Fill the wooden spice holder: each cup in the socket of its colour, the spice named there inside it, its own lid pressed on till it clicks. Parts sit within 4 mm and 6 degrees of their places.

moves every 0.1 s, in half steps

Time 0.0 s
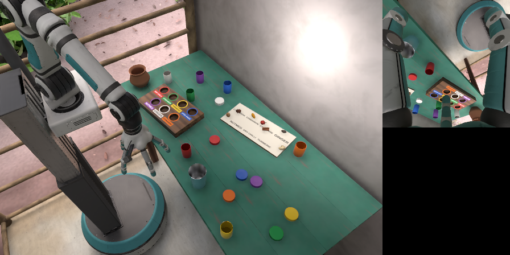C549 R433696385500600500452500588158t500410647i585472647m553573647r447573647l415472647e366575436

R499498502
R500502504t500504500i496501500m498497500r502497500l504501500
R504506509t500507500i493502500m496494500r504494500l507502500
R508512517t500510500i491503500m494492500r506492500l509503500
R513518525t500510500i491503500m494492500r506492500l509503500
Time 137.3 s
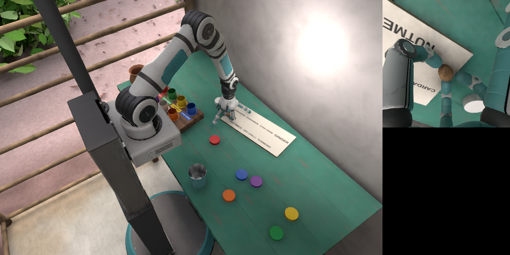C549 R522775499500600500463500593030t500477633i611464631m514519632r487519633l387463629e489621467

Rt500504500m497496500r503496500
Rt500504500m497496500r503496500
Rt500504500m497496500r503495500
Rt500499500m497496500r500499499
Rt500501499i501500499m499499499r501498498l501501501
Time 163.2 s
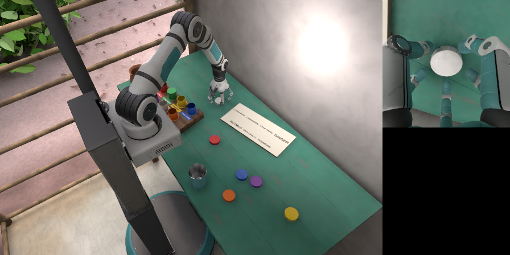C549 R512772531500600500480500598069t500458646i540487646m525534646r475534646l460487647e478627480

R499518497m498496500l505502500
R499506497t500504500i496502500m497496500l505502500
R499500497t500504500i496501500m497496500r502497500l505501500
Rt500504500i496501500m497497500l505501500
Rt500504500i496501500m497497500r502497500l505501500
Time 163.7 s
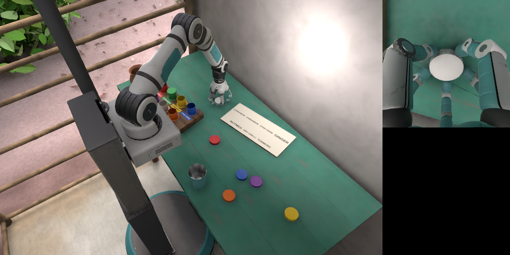C549 R512774531500600500480500598056t500465646i534489646m521529646r478530646l467489647e478629480

Rt500504500i496501500m497496500r502497500l505502500
Rt500504500i495501500m501500500r502497501l501500500
Rt500499500i500499500m501500500r502497501
Rt500502500i497501499m498497499r501499500l504501499
R499498497t500508497i488504496m492489496r506491496l513504495
R499484497t500515494i480507491m487483492r511485492l521507491
R498462496t500517492i477508488m486480489r513482489l524508488
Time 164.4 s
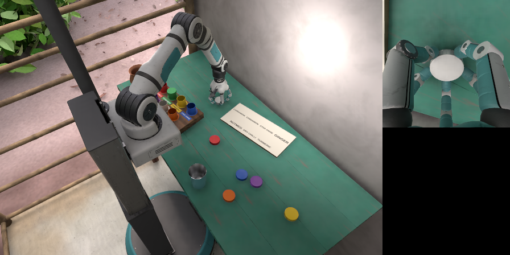C549 R512772531500600500480500598050t500468646i531490646m519528646r481527646l470490647e478628480

R489434495t500516493i477507489r513482490
R478412493
R462406490
R445414486i478507490
R425434483500500500500
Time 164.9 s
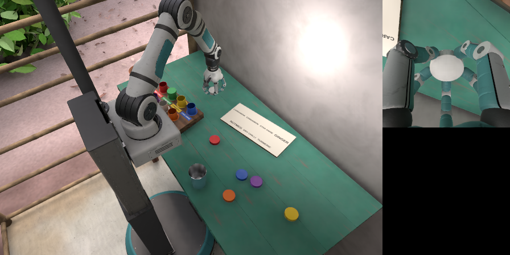C549 R502750529500600500480500598050t500468646i531490646m519527646r481527646l470490646e470610474

R410456481
R401476477
R398490478
R396498476
R396498476
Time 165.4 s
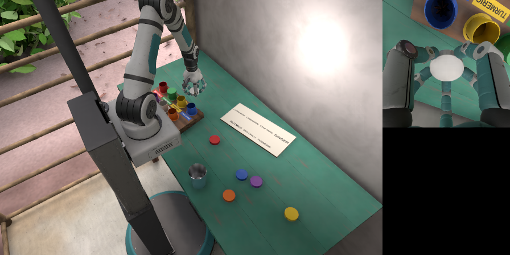C549 R474746523501600500480500598050t500468646i531490646m519527646r481527646l470490646e456598471

R396498476
R398498478
R398500478
R398500478
R401498480
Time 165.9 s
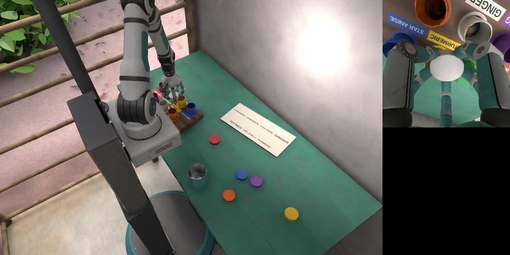C549 R446746517501600500480500598050t500468646i531490646m519527646r481527646l470490646e441593470

R409498480
R428498483i478506490m488480490
R453498489
R477498492
hold
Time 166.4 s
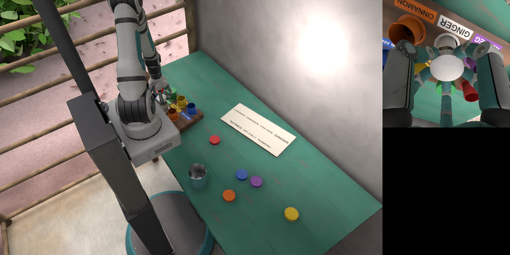C549 R432746514501600500480500598050t500468646i531490646m520527646r481527646l470490646e432592468

hold
hold
hold
R499510497
R499520497
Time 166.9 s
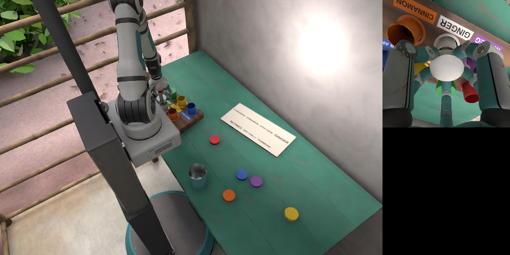C549 R432747514500600500480500598050t500468646i531490646m520527646r481527646l470490646e432592469

R501524498
R501524498
R499524497
R500526496
R499524497
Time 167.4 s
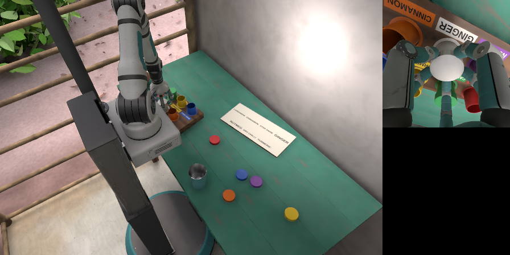C549 R432755514500600500480500598050t500468646i531490646m520527646r481527646l470490646e432597474

R501524498
R501518498
R499520497i478508490m486481490r512483491
hold
R501518498
hold
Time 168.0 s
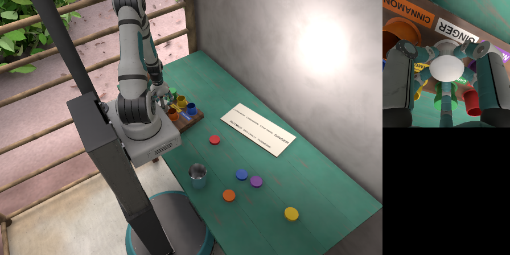C549 R432756514500600500480500598049t500468646i531489646m520527646r481526645l470490646e432599476

hold
R501508498t500508497i488504496m493490496r506491496l512504496
R501500498t500501500i499500500m500500501r501500500l501500500
R499500497t500499500i501500500m500501500r500501500l499500500
R500500496
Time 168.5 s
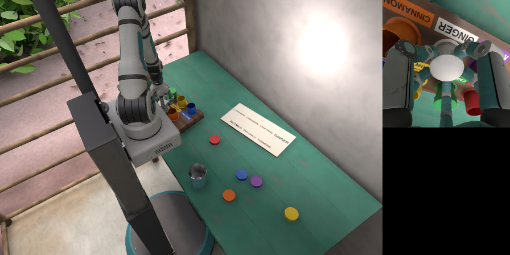C549 R432756514500600500480500598053t500466646i533489646m521528646r480528646l468489647e432599476

Rm500500499r500500499
Rt500499500i501500500m501500500l500500499
Rt500495500i505499500m503503500r497504500l496499500
Rt500491500i508497500m505507500r494507501l490497500
Rt500493500i507498500
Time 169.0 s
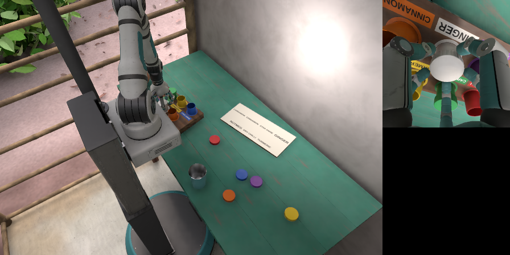C549 R432756514500600500480500598065t500459646i538487646m524533646r476533646l462488646e432599476

Ri504499500m502503500r497503501l495498500
R499486497i501500500
R501466498
R510452488
R527444472500498500500
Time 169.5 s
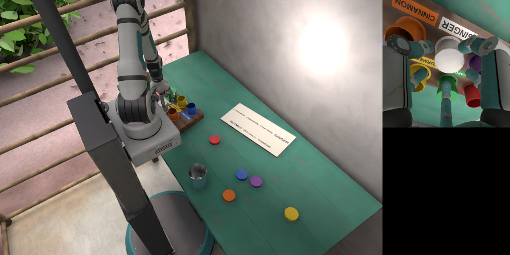C549 R434749513500600500480500598070t500457646i541487646m526534646r475535647l459487646e432594471

R547452452
R567474436500498500500
R577492428500496500500
R581498426
R580500423500496500500
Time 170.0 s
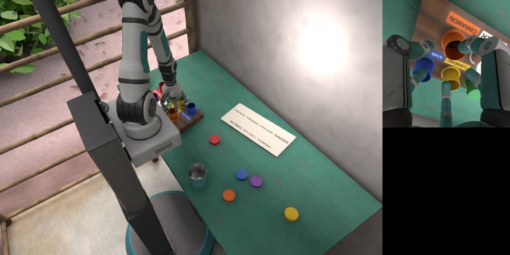C549 R453744495499600501477499597070t500457646i541487646m525534646r475535647l459487646e443586460

R578500422
R578498422499498497500
R577498421499496497500
R575500420498496499500
R575500420498496499500
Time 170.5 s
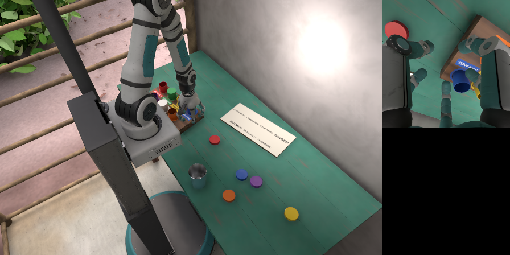C549 R475744474499600500474499597070t500457646i541487646m525534646r475535647l459487646e457584450

R576500418499496497500
R573500416499496497500
R571498415498496499500
R571498415498496499500
R569500414498496499500
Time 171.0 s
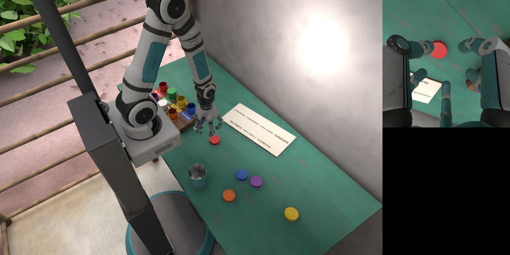C549 R495744451500600501470499595070t500457646i541487646m525534646r475535647l459487646e469583437

R569500411498496499500
R567500410500496500500
R567500410
R565500409498496499500
R564500411
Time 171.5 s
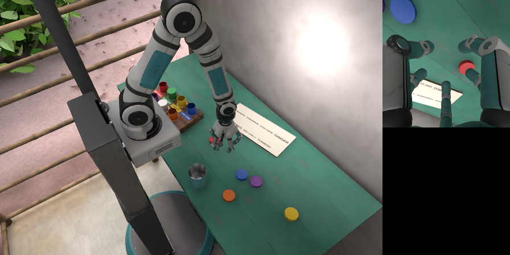C549 R511744430499600501467499594070t500457646i541487646m525534646r475535647l459487646e479585422

R564508411498498499500
R563518412498496499500
R555534421
R545554436498498499500
R530560457
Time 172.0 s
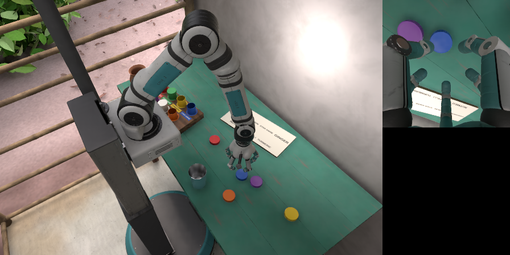C549 R528753407499600501465499594070t500457646i541487646m525534646r475535647l459487646e491594409

R513550480499498497500
R503530495
R498510499
hold
hold
hold
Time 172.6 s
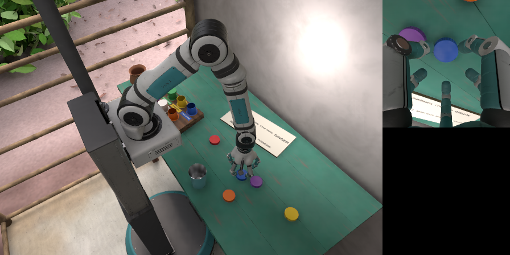C549 R529759405500600501464500593070t500457646i541487646m525534646r475535647l459487646e497600407

hold
R497500501
R496500502
hold
hold
hold
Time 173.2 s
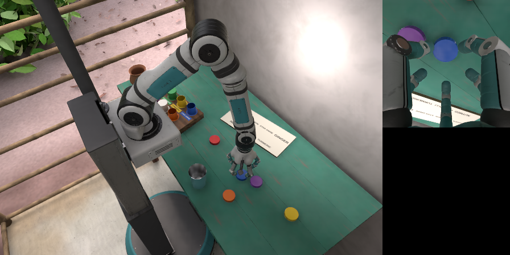C549 R529759406500600501464500593070t500457646i541487646m525534646r475535647l459487646e497600407

R498512499
R498528499
R498542499
R501546498
R498544499
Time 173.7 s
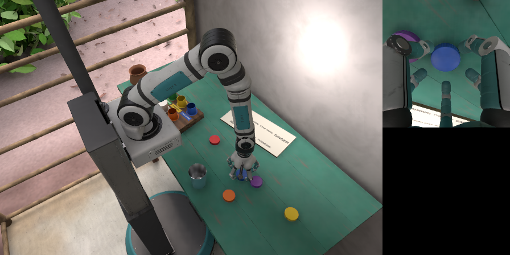C549 R529769406500600501464499593070t500457646i541487646m525534646r475535647l459487646e503607407

R498536499t500501500i499501500m499500500r501499500l501501500
R496524500t500504500i496502500m497497500r503496500l504502500
R497516501r503496500
Rt500504500i496501500m498497500r503496500l504501500
Rt500504500i496501500m498497500r503496500l504501500
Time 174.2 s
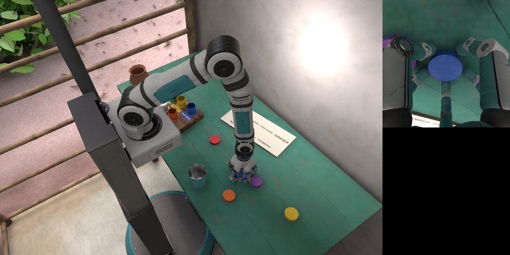C549 R529774406500600501464500593060t500462646i536489646m523531646r478530647l464488646e507612407

R498498499t500504500i496501500m498497500r503496500l504501500
Rt500504500i496501500m498497500r503496500l504501500
R498498499499500502500t500504500i496501500m498497500r503496500l504501500
Rt500499500i496501500m498497500r500500499l504501500
Ri500499500m498497500r500500499l499500500
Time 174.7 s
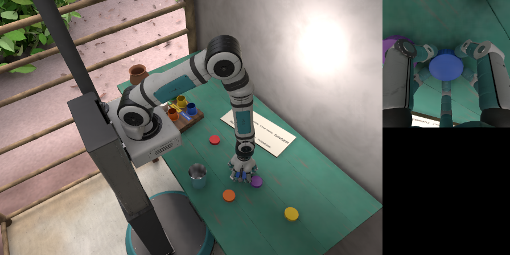C549 R529774406500600500464500593053t500465647i533490647m520528646r480528647l467489647e507612407

Rt500501500i499500500m500501500r501498499l501500500
R498496499t500507498i491503497m495494497r506491497l509503497
R497480501t500514495i482506492m490487493r512484492l518506492
R496460502t500517493i476508489m487481490r515480489l523507489
R492432509
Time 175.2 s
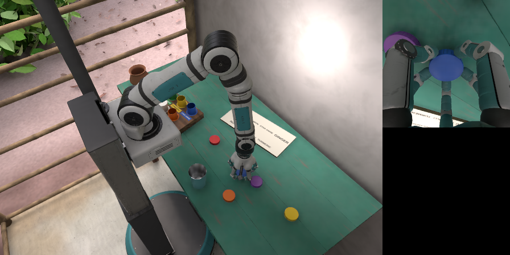C549 R529768406500600500464500593049t500467646i531490646m519526645r481526646l469490646e504609407

R485412519m488483491
R477410535
R469420552
R461440568
R454460580
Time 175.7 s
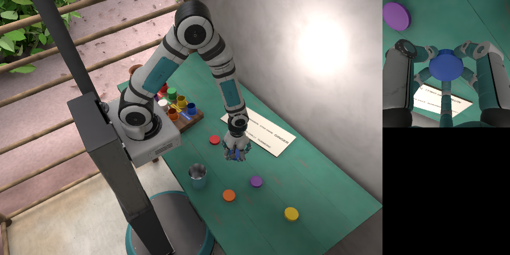C549 R521748420500600500464500593049t500467646i531490646m519526645r481526646l469490646e487590415

R450480586
R448492588
R446498589
R446498589
R447498590
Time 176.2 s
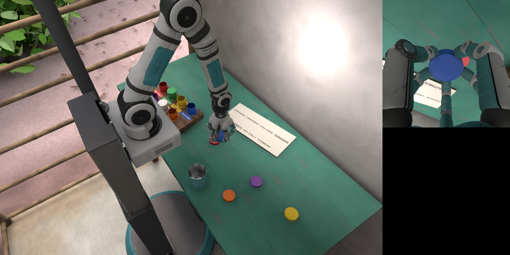C549 R506746445500600499464501593049t500467646i531490646m519526645r481526646l469490646e478586430

R447500590
R448500588
R450500589
R449500591
R447500590
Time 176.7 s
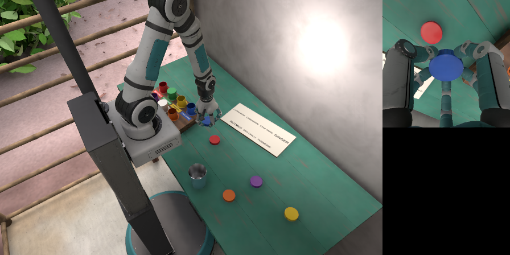C549 R492746470500600499464501593049t500467646i531490646m519526645r481526646l469490646e469587445

R448500588
R450498589
R450498589
R448500588
R452500583
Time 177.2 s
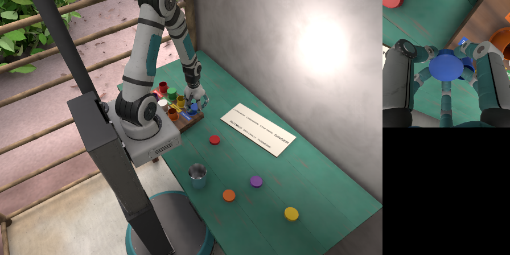C549 R478746495500600499464501593049t500467646i531490646m519526645r481526646l469490646e459589458

R457498575l521505490
R467498555
R477498535
R490498515
R498498503
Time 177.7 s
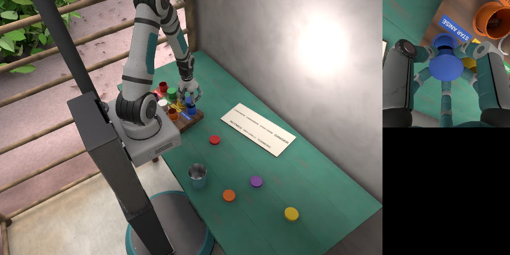C549 R471746506500600500464500593049t500467646i531490646m519526645r481526646l469490646e454592464

hold
hold
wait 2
R500498496
R502498494
hold
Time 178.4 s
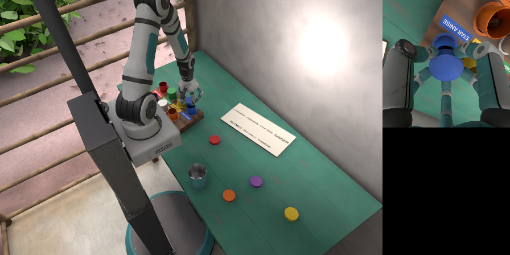C549 R471746506500600500464500593049t500467646i531490646m519526645r481526646l469490646e454592464

hold
hold
R499508497
R499520497r515482489l521505491
R501524498
R499524497
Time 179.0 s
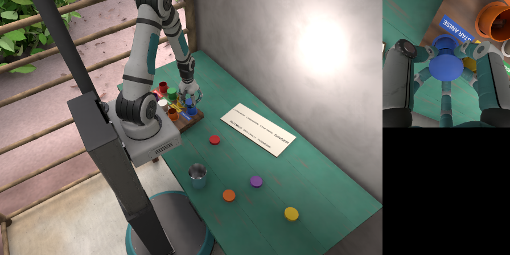C549 R471749506500600500464500593049t500467646i531490646m519526645r482526646l469490646e455594467

R499524497501500498500
R500526496
R499524497
R499524497
R499518497
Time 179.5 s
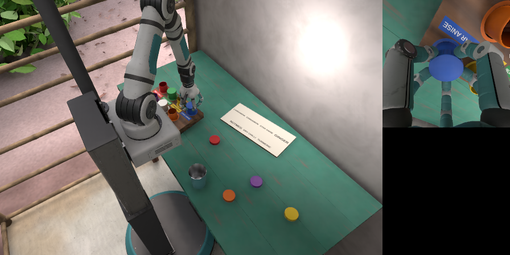C549 R472756506500600500464500593048t500467646i531490646m519526645r482526646l469490646e457599471

R499520497r513481490l521507490
R499520497
hold
hold
R499508497t500508497i488504496m494491496r507490496l511503496
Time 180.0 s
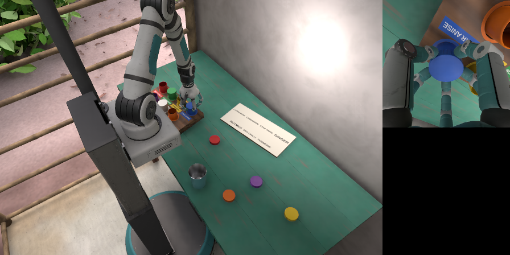C549 R472757506500600500464500593048t500467646i531489646m519525645r481525645l469490645e457599471

R499500497t500501500i499500500m500500501r501500500l501500500
R499498497t500499500i501500500m500501500r500501500l499500500
hold
R499500494m500500499r500500499
Rt500499500i501500500l500500499
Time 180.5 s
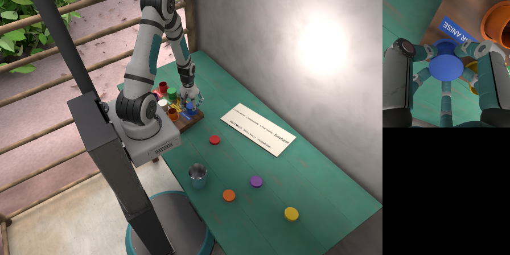C549 R472756506500600500464500593053t500465646i533489646m520527645r480527646l467490646e457599471

Rt500495500i505499500m503504500r497504500l496498500
Rt500492500i508497500m505507501r494507501l492497501
Rt500494500i506498500
Rr497504501l496499501
R499486497
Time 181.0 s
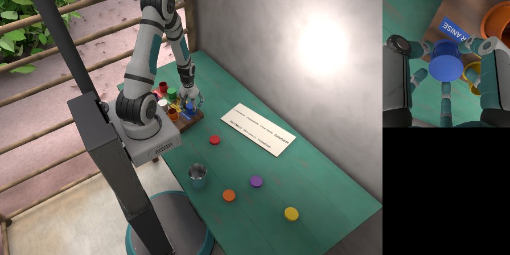C549 R472757506500600500464500593068t500457646i540487647m525534646r475534647l460487647e457599471

R499468497
R507452485
R519444467
R534452446
R548474424
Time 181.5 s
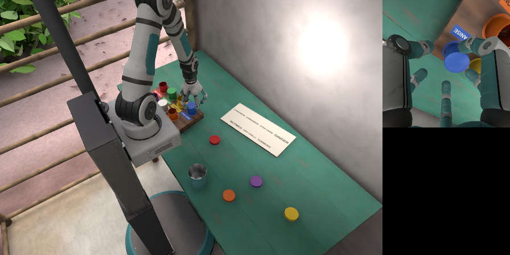C549 R476745500500600501464500593069t500457646i540487647m525534646r475534647l460487647e456590460

R555490410
R558496406
R556498408
R558500409
R558500409
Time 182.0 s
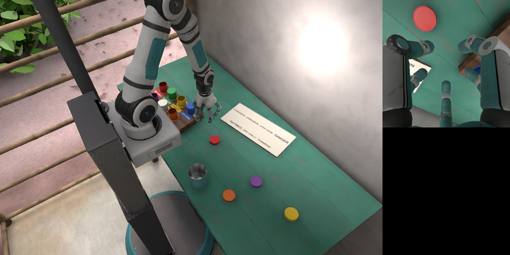C549 R492744475500600501464499593069t500457646i540487647m525534646r475534647l460487647e466586447

R558500406
R558498406
R559498407
R559500407
R559500407
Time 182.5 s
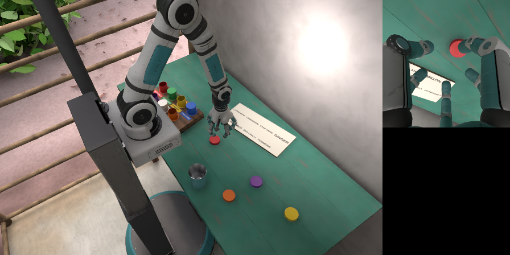C549 R510744448500600501464499593069t500457646i540487647m525534646r475534647l460487647e476586433

R559500407
R559500407
R558498409
R558498409
R556500408
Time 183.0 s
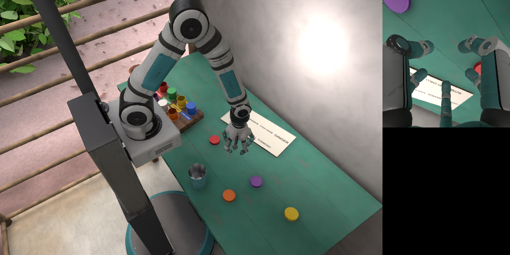C549 R525744425500600501464499593069t500457646i540487647m525534646r475534647l460487647e484588419

R559502407
R558508409
R556518412
R550532422
R540550438
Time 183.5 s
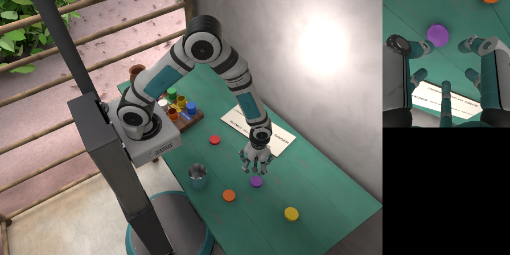C549 R541748402500600501464499593069t500457646i540487647m525534646r475534647l460487647e493596405

R525556457
R511548479
R502530494
hold
hold
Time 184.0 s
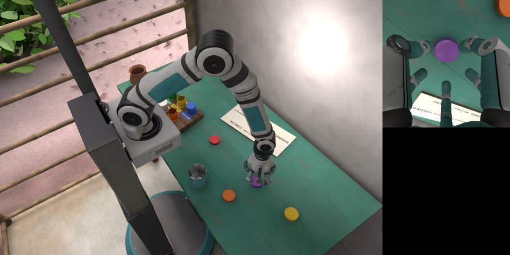C549 R545759395500600501464499593069t500457646i540487647m525534646r475534647l460487647e500605401

R497498501
hold
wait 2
R496498502
hold
hold
